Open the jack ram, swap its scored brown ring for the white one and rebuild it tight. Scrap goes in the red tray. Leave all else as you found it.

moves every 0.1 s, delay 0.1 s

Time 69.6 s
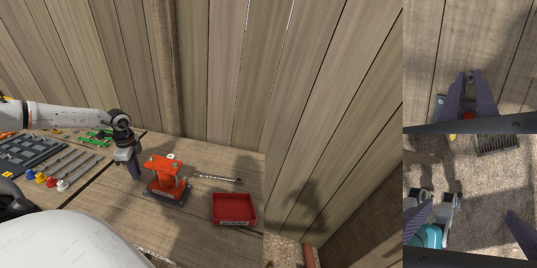C534 R589548229500600500577500437128e615515168 L433630363500600500494500600016e390531310

L499509500
L499512500
L500509500
L500504500500500500514
hold
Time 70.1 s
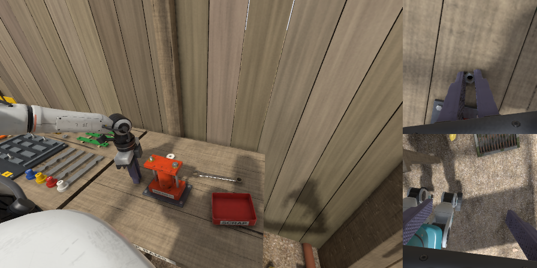C534 R589548229500600500577500437128e615515167 L433634363500600500494500600016e391533311

hold
hold
hold
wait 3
L500499500
L500495500500500500496
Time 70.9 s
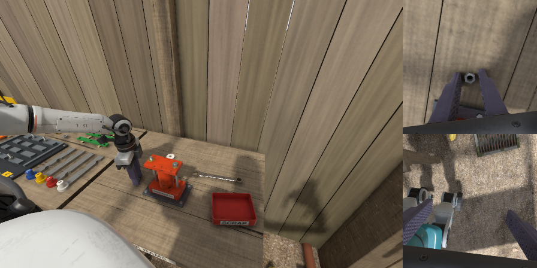C534 R589548229500600500577500437128e615515168 L433634363500600500494500600030e391533311

L501484500500501500500
L503472499500503500500
L507460498500509500500
L513451496500516500500
L518447493499522500500
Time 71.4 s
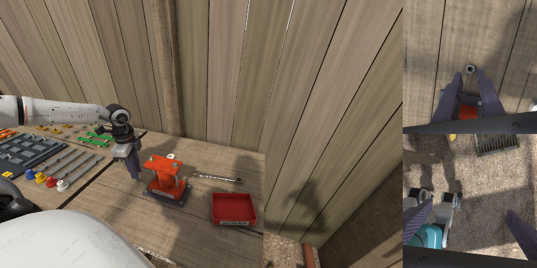C534 R589548229500600500577500437128e615515168 L436616362500600501508499600026e389527307

L522446492499528500500
L526449491500533500500
L530456489500537500500
L534468488499543500500
L538481486499548500500
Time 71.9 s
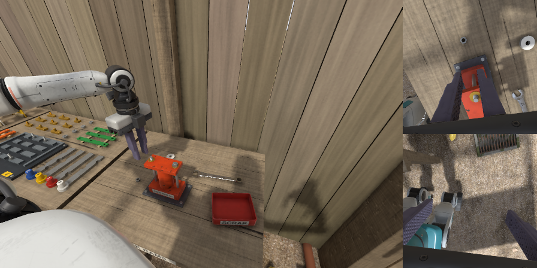C533 R589548229500600500577500437128e615515168 L451591356500600500568500573026e392535312

L541491485499551500500e532549531
L542496485500553500500e533530527
L541498486500551500500e531513523
L537500487500546500500e525501518
L527503491500533499500e516496511
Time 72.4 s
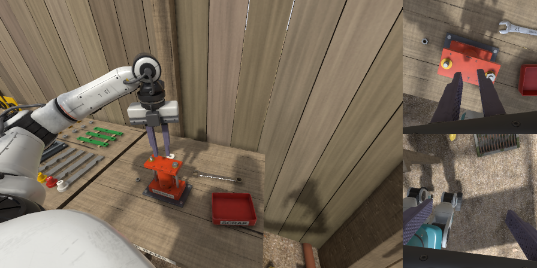C534 R589548229500600500577500437128e615515168 L471588349499600500600501494026e408549326

L515505494500519499500e508499505
L506504497499509500500e503502502
L502502500e501500501
hold
L500500500
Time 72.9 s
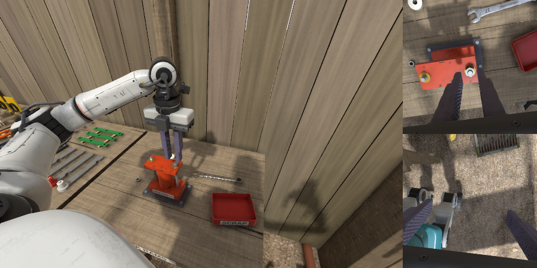C534 R589548229500600500577500437128e615515168 L477589347499600500595500468026e410548328

hold
hold
L500503500501499499500
L500507500501498499500
L500512500500498500500
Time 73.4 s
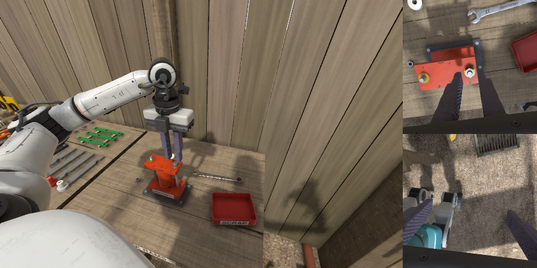C534 R589547229500600500577500437128e615515168 L477591347500600500595500470026e409548327

L500516501
L500513500
L500507500500500500474
hold
hold
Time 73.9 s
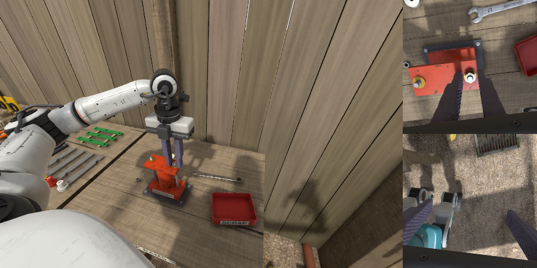C534 R589547229500600500577500437128e615515168 L477596347500600500596500470026e408549326

hold
hold
hold
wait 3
L500500500500476500500
L500500500500453500500
